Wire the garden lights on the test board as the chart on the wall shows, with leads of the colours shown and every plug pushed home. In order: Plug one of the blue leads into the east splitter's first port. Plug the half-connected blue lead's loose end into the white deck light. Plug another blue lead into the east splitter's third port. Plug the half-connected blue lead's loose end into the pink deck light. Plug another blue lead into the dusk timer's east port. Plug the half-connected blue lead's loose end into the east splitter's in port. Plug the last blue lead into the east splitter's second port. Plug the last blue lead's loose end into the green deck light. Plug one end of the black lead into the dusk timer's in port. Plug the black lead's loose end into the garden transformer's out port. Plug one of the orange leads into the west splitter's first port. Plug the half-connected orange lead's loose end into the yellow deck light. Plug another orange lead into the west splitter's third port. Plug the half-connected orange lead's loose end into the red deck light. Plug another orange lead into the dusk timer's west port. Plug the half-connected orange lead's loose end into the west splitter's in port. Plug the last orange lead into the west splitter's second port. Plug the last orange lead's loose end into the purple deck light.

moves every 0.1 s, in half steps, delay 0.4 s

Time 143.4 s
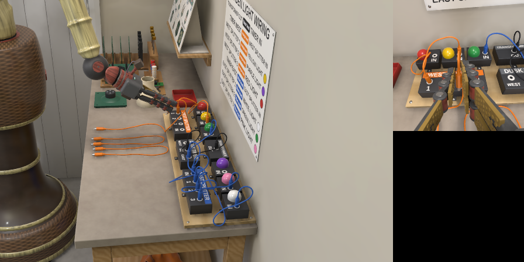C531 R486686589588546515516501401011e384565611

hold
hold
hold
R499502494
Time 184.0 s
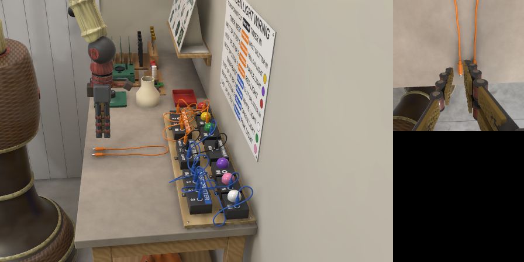C531 R430697560495600500515500401019e386536586

hold
R497508500
R497520503
R497538503
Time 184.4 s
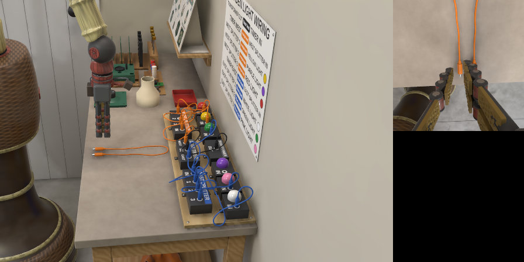C531 R430696561495600499515500401019e386536586

R498548499
R496548499
R497536500
R496524502
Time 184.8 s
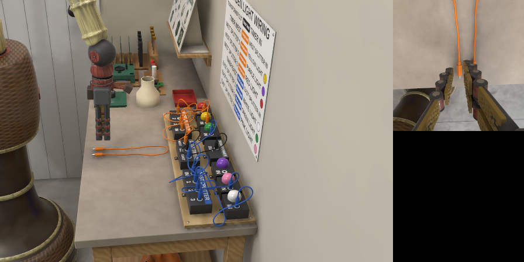C531 R430701561495600499515500401019e389539584

R499516502
R499508502
R499502502
hold
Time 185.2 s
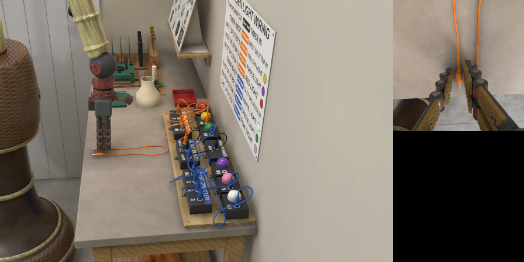C531 R430710560495600500515500401019e392546582

hold
R496498502500500500489
hold
hold
hold
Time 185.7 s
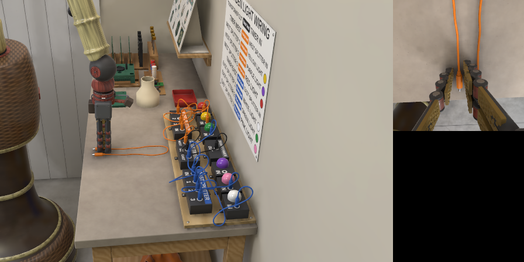C531 R430711560495600499514500401019e393547582

hold
hold
hold
R497498500500500500496
R499492502501500498504
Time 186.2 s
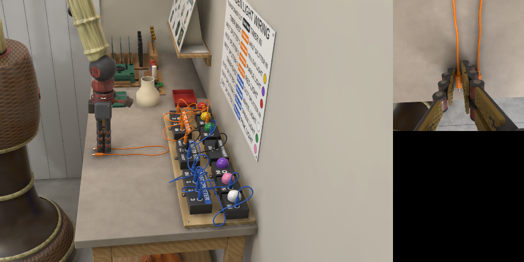C531 R430711560495600499514500401011e393547582

R502480501504500495500
R506460502508500491500
R510436503513500485500
R525422513519502477500
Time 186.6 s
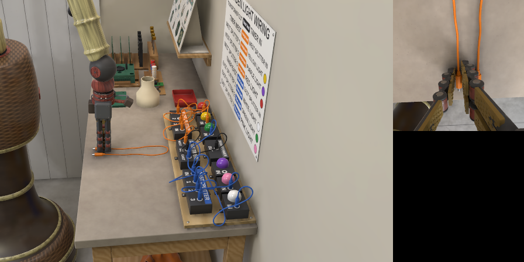C531 R430711561495600500515500401011e393547582

R544420528525504469500
R565424541527504460500
R579432552525506453500
R585440557519506451500
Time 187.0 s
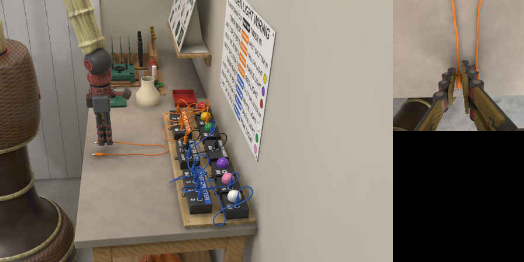C531 R432700562505600507514506401011e386539582

R585450560511508449500
R584460561505508450500
R580474560499508450500
R579484562497506451500
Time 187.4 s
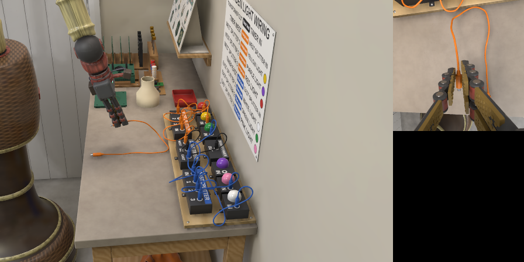C531 R447687571533592522514518403011e379533584

R579492568495506449500
R582496570492504447500
R581502569492504447500
R577508563493504448500
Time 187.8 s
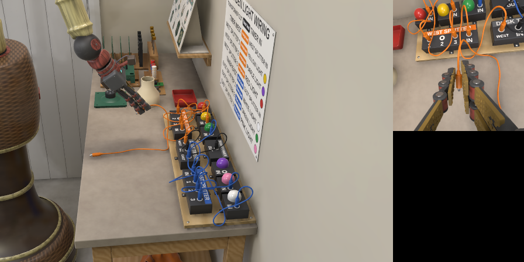C531 R464682583562576520515514402011e376538592

R567520547496502455500
R556530530498502465500
R539530516501500477500
R524520509501500486500
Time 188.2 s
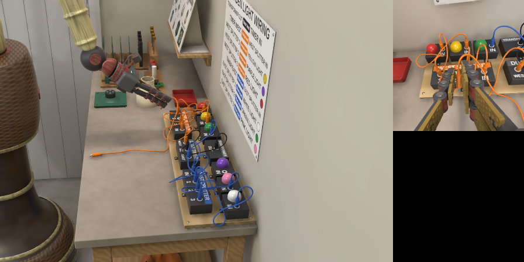C531 R481683596585551515515503401011e379553601

R509508505
hold
hold
hold
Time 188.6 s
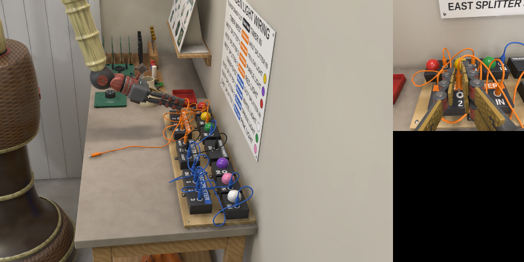C531 R490689600592535514515500401011e387568602

hold
hold
hold
R500496500
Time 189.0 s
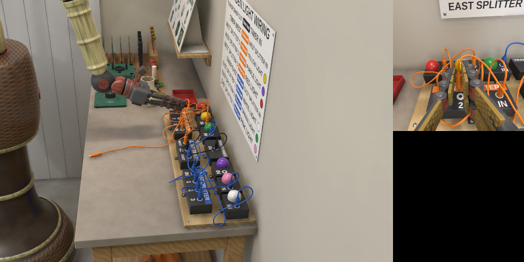C531 R491690600593534514515500401011e387569602

hold
hold
hold
R497510500498500499500
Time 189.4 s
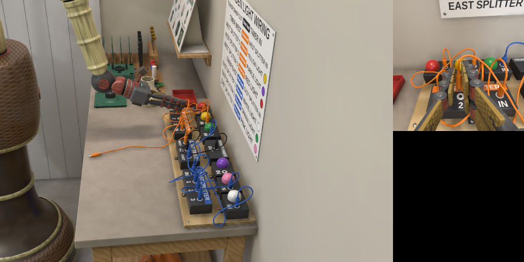C531 R491690600593534514515500401011e387569602

R497522500496500499500
R497526500
R494518501
R487508500499500502500
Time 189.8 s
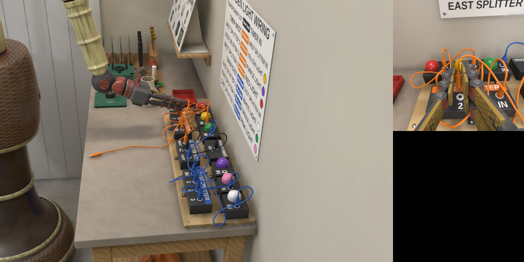C531 R491691600593534514515500401011e388570602

R483502499
R480504499
R480506499
R483512502501500506500
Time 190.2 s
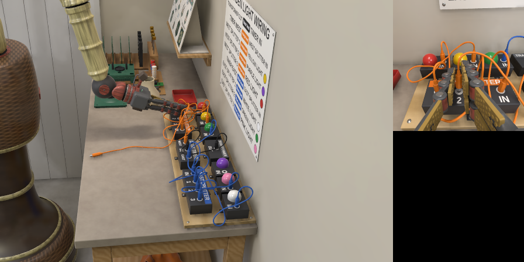C531 R491695600593534514515498401011e389574601

R486516501
R486518501
R485518503499500507500
R487518503
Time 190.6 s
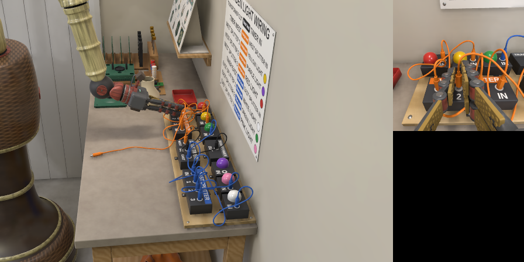C531 R489695600593534514515498401011e388574601

R487518503
hold
hold
R493504502502500501500
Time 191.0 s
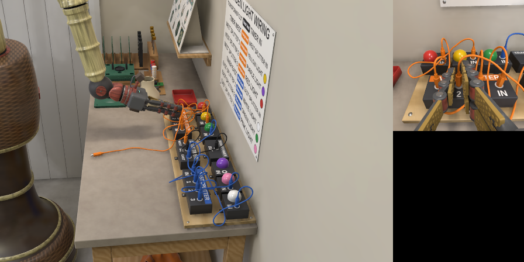C531 R488696600593535514516498401011e389574601

R499498502501500498500
R499496502
hold
hold
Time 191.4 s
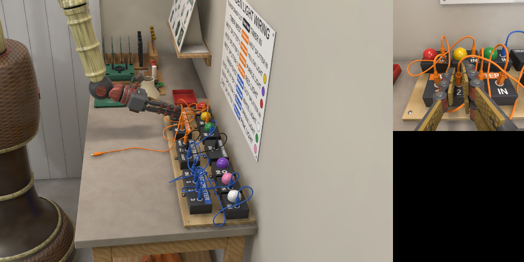C531 R488697599593535514516498401011e389574601

R499496502500500500510
R499496502501500498508
hold
hold
hold
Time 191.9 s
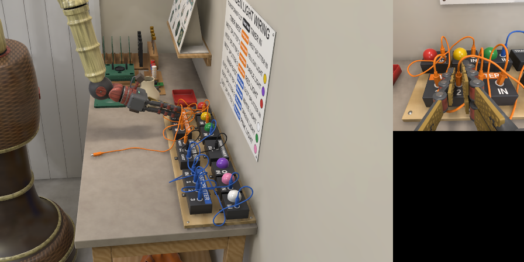C531 R488697599593535514516498401011e389574601

hold
hold
hold
R488492498
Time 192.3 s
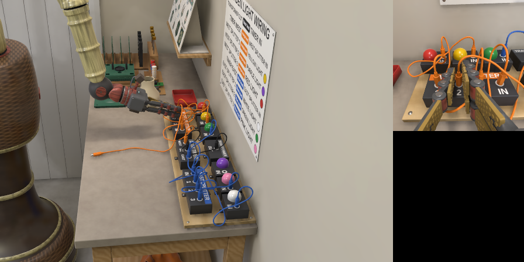C531 R489697600593534514516499401018e389575601

R474488497
R453476495500500503500
R432464491499498507500
R421450486500496518500
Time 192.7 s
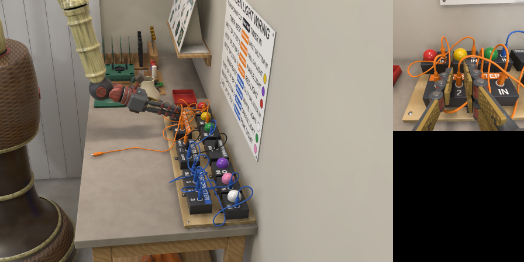C531 R488696599593534514516499401019e388574601

R419442482500492534500
R423442471503486547500
R424456451504484552500
R427476435502484554500
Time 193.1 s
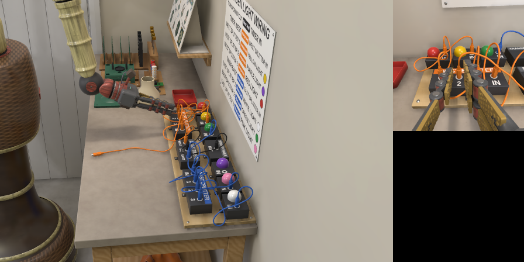C531 R476691598591540515516500401019e381564599

R433490427502484551500
R439500426499484548500
R440508428496484546500
R441512431493482546500
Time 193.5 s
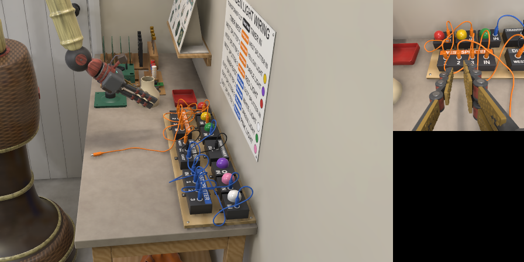C531 R461682589571566524524509403019e371542594

R438522431489482545500
R435530428482482547500
R435540431475482547500
R440548435466482545500
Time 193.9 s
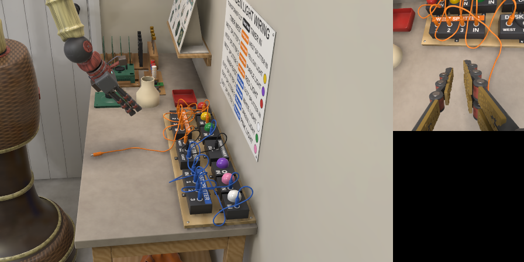C531 R449683575544585530531517406019e374534584

R449550445462484536500
R459544456463488529500
R467532468471492520500
R478522479479494513500
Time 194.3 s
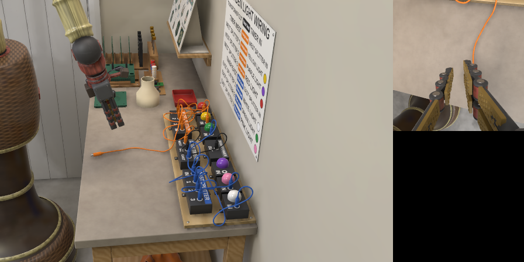C531 R436691561513597520538513409019e380536580

R487510487486498507500
R495502496
hold
hold
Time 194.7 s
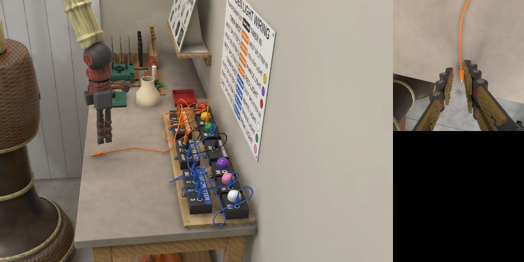C531 R430699554497600501543502410019e385540581

hold
R497512500
R497528500
R496540502
